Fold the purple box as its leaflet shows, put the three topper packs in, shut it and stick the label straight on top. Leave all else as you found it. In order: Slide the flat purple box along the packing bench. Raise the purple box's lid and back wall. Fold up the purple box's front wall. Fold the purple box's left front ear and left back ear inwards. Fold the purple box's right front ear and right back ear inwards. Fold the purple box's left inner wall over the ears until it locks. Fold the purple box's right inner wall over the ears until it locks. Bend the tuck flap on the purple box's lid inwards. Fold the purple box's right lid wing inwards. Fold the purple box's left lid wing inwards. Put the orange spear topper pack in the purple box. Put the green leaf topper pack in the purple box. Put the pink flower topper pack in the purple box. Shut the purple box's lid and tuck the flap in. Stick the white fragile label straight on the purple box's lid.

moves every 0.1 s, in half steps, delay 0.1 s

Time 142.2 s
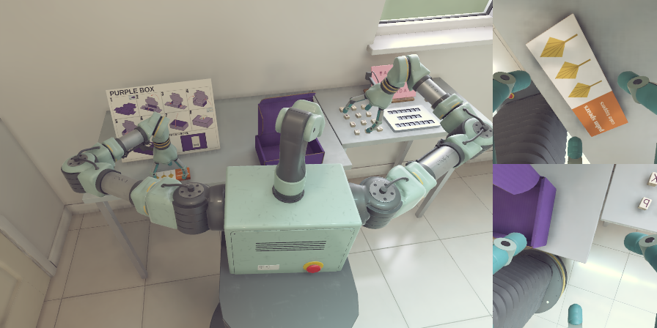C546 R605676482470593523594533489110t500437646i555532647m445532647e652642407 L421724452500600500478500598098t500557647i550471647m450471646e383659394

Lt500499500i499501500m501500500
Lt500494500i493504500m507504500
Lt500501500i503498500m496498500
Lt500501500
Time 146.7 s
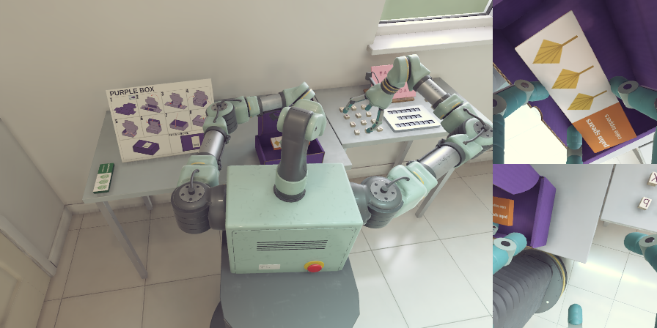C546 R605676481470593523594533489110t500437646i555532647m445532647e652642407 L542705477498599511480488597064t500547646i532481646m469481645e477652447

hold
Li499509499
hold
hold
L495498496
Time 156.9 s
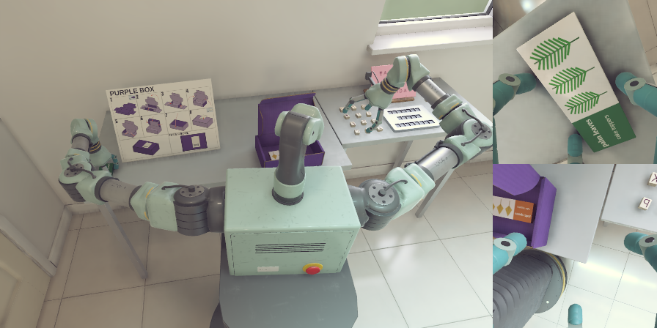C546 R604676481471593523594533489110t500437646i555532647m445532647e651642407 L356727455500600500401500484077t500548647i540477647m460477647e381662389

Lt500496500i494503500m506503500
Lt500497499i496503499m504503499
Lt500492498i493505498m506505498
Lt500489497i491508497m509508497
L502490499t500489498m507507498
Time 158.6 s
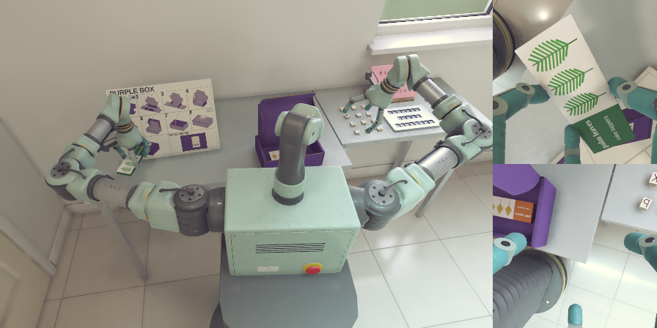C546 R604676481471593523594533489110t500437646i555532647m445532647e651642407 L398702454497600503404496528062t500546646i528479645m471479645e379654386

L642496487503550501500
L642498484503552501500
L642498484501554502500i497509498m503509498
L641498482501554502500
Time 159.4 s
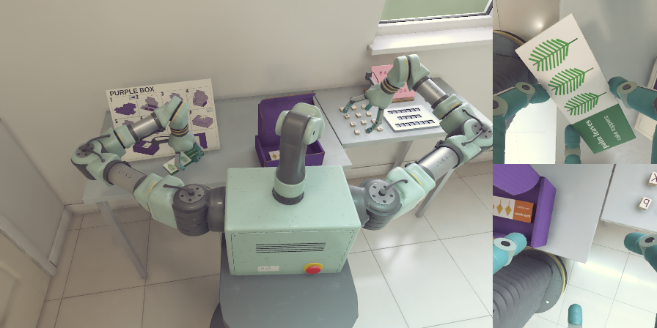C546 R605676482470593523594533489110t500437646i555532647m445532647e652642407 L446702449497600508437492577062t500546646i529480645m471480645e391655409

L640500488502548503500
L641498490502546503500i498510499m502509499
L642498494502540503500
L641498497501536502500
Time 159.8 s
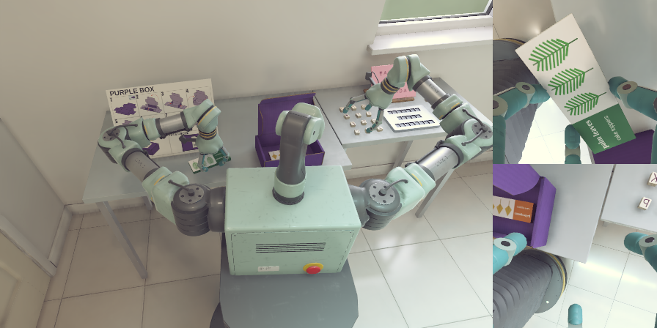C546 R605676482470593523594533489110t500437646i555532647m445532647e652642407 L473702448497599511464489593062t500546646i529480646m471480645e407655426

L641500504501528502500
L640500510501522502500
L638500515503514501500
L636500519502510499500
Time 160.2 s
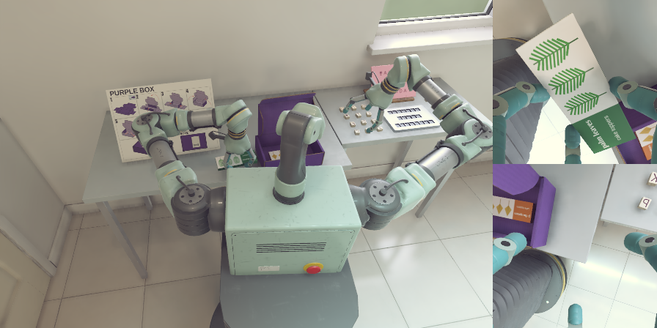C546 R605677482470593523594533489110t500437646i555532647m445532647e652642407 L497703449497599511478488597062t500546646i529480646m471480645e430654440

L635500525i498510498m501510499
L635500532
L634500537
L631500544e637502516
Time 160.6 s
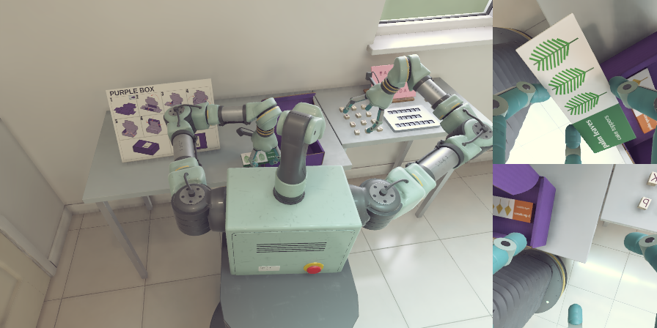C546 R605676482470593523594533489110t500437646i555532647m445532647e652642407 L518703453497599512480488597062t500547646i529481646m471481646e452653447

L621502555i494506498m506506498
L608504571
L575508597
L543510610
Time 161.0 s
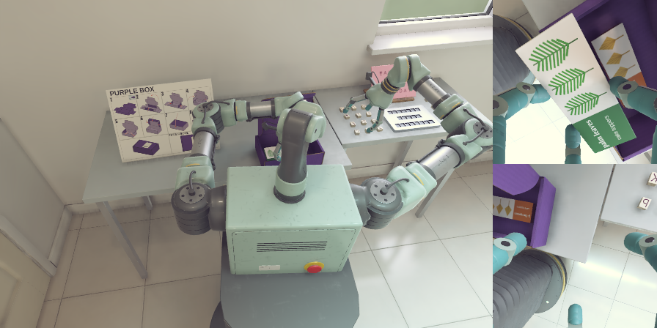C546 R605676481470593523594533490110t500437646i555532647m445532647e652642407 L538704464497599511480488597061t500546646i528480645m471480646e472653448

L513506587
L500502548502500499500
hold
L496496500i495508498m505508498
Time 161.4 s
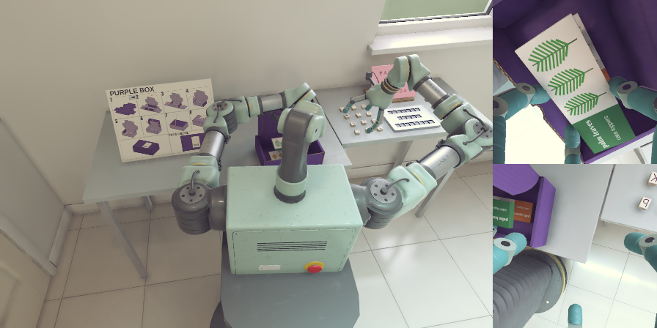C546 R605677482470593523594533489110t500437646i555532647m445532647e652642407 L542705477497599511480488597061t500546646i528480645m471480646e477652447

hold
hold
hold
L496496498
L493496497
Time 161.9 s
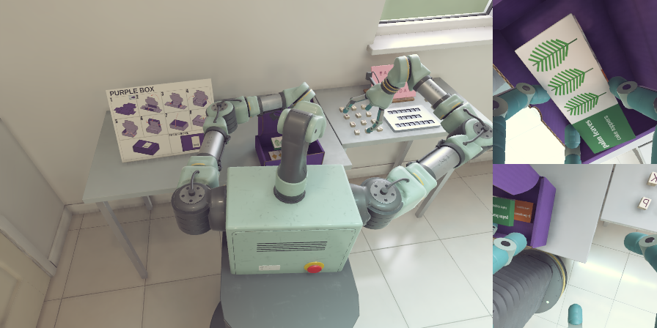C546 R605676482470593523594533489110t500437646i555532647m445532647e652642407 L542705477497599512480488597061t500546646i528480645m471480645e477652447

Li496509498
hold
hold
L499498498
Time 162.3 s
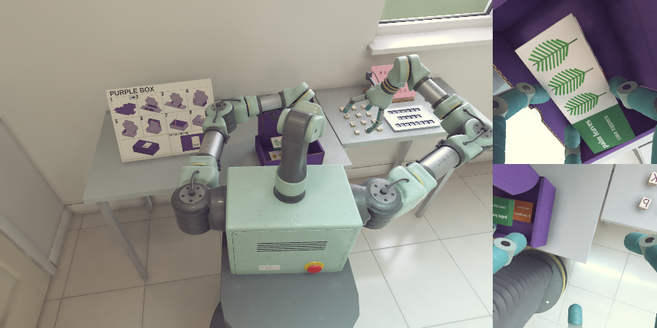C546 R605676482470593523594533489110t500437646i555532647m445532647e652642407 L542705477497599512480488597061t500546646i528480645m471480645e476652447

hold
L498510501
L496532505
L495552510497500499500
L493564512
L495560510497500499500i496509498m504509498
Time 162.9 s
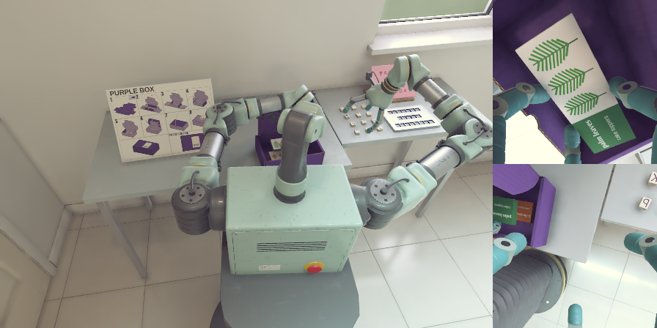C546 R605676481470593523594533489110t500437646i555532647m445532647e652642407 L541711479498599511480489597061t500546646i528480645m471480645e477657447

L497552507497500499500
L498540504
L497534499497500499500
L497526499499500498500
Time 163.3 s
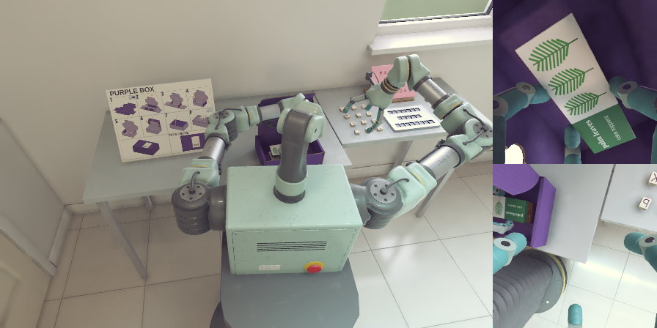C546 R605677482470593523594533490110t500437646i555532647m445532647e652642407 L541720480498600509480491598061t500546646i528480645m471480645e477662446

hold
hold
hold
L498496497
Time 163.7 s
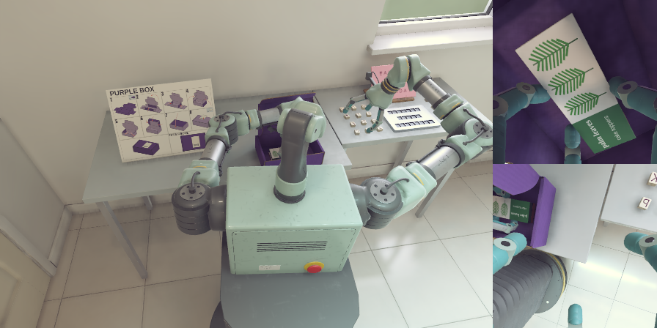C546 R605676482470593523594533489110t500437646i555532647m445532647e652642407 L541723480498600509480491598061t500546646i528480645m471480645e477664446

hold
Lt500493499i498505499m502505499
Lt500501500i499500500m501500500
Lt500502500i501499500m499499500
Lt500502500i503499500m497499500
Lt500503500i504498500m496498500
Lt500507500i513495500m487495500
Lt500516500i520491501m480491501
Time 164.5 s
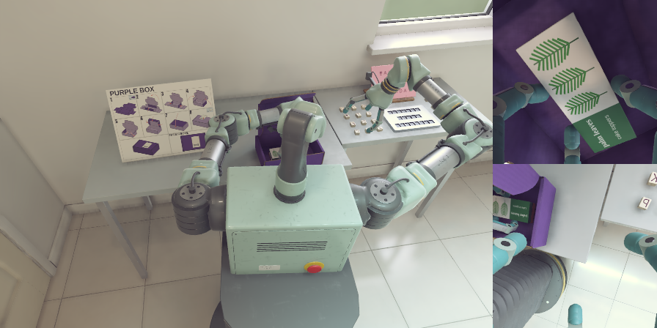C546 R605676482470593523594533489110t500437646i555532647m445532647e652642407 L541723480498600509480491598068t500551646i531478646m469478646e477664446

Lt500515500i521491501m479491501
Lt500508500
Lt500501500i508497500
Lt500498500m497499500
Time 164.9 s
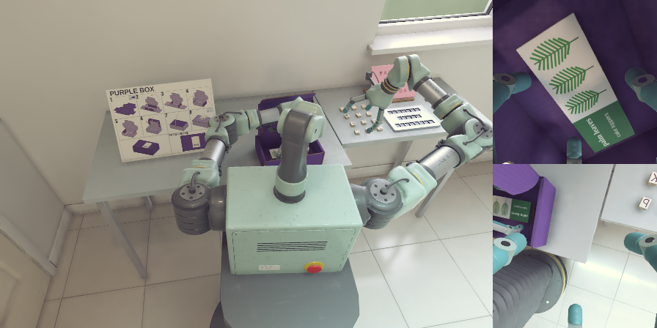C546 R605676482470593523594533489110t500437646i555532647m445532647e652642407 L541723480498600509480491598108t500565647i552469647m448469647e477663446

hold
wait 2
L498474497
L500432496504500502500e505462504
L499398479506500501500e495440508
